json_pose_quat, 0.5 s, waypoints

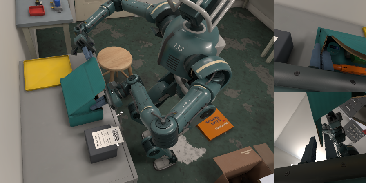R 462 -114 184, -2 100 0, -59 -1 -81, 19. L 496 101 103, 89 3 -45, 2 -100 -1, 2. Base. Camera 590 692 906, -29 -59 -76, -94 33 11
{"right": {"position": [0.462, -0.114, 0.184], "rotation": [0.670, -0.674, 0.212, 0.228], "gripper": 0.019}, "left": {"position": [0.496, 0.101, 0.103], "rotation": [0.010, -0.853, -0.007, -0.522], "gripper": 0.002}, "base": [0.000, 0.000, 0.000]}

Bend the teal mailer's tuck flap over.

{"right": {"position": [0.461, -0.104, 0.183], "gripper": 0.010}, "left": {"rotation": [0.007, -0.854, -0.009, -0.520], "gripper": 0.004}}
